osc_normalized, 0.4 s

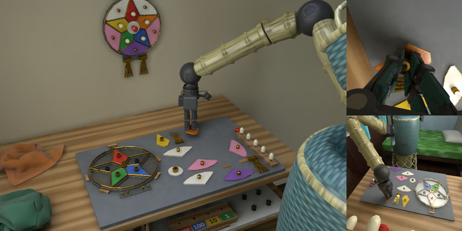R 819 -137 841, -1 1 -100, -76 65 1, 12. Camera -221 667 1626, 72 -49 -49, -58 -81 -3

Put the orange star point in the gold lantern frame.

[-0.059, 0.473, 0.161, -0.001, 0.003, -0.551, 1.00]
